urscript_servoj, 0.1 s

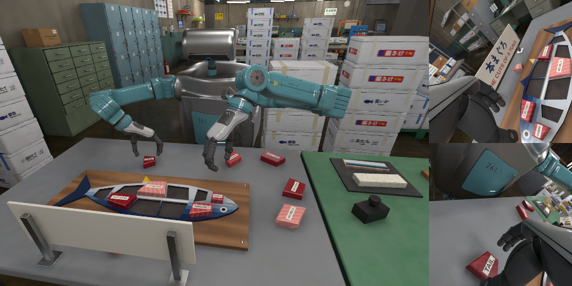R joints 98 47 -74 104 120 -85 -65, 456 -152 55, 0 0 -100, -53 85 0, 65, tips 15 7 125, 21 87 126, 4 87 126. L joints 120 52 -81 107 82 -76 37, 581 199 172, 1 0 -100, -94 34 -1, 45, tips 15 -16 124, 21 -77 126, 4 -77 126. Torso joints 152. Base. Camera 1042 372 492, -81 -33 -48, -37 93 -2
servoj([1.7049, 0.8168, -1.2956, 1.8068, 2.0935, -1.4856, -1.1335]) # right
rq_move(82) # right
set_thumb([0.015, 0.007, 0.125]) # right
set_index([0.021, 0.087, 0.126]) # right
set_middle([0.004, 0.087, 0.126]) # right
servoj([2.0970, 0.8999, -1.4142, 1.8648, 1.4273, -1.3322, 0.6520]) # left
rq_move(134) # left
set_thumb([0.015, -0.016, 0.124]) # left
set_index([0.021, -0.077, 0.126]) # left
set_middle([0.004, -0.077, 0.126]) # left
set_torso([0.152])
set_base([0.000, 0.000, 0.0000])

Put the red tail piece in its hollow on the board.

servoj([1.6682, 0.8196, -1.3064, 1.8095, 2.0635, -1.4618, -1.1530]) # right
rq_move(100) # right
set_thumb([0.015, 0.011, 0.125]) # right
set_index([0.021, 0.083, 0.126]) # right
set_middle([0.004, 0.082, 0.126]) # right
